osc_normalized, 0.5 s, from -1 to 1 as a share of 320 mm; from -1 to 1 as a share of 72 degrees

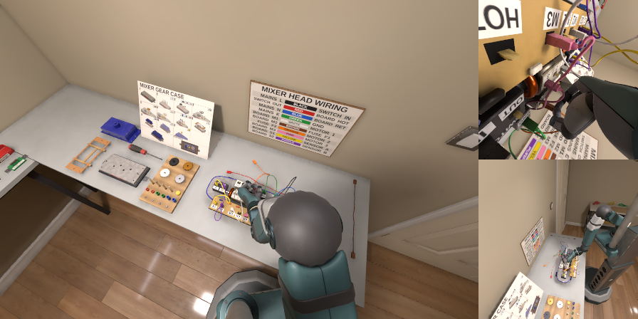R 61 566 125, 56 73 -39, -82 57 -10, 0, tips 18 39 107, 19 51 108, 7 45 62. Base. Head 82 58. Camera -51 239 856, 7 52 -85, 99 -14 0

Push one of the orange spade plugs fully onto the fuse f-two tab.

[0.007, -0.005, 0.000, 0.000, 0.000, 0.000, 1.00, 0.000, 0.000, 0.000, 0.000, 0.000, 0.000, 0.000, 0.000, 0.000, 0.000, 0.000, 0.000, 0.000, 0.000]
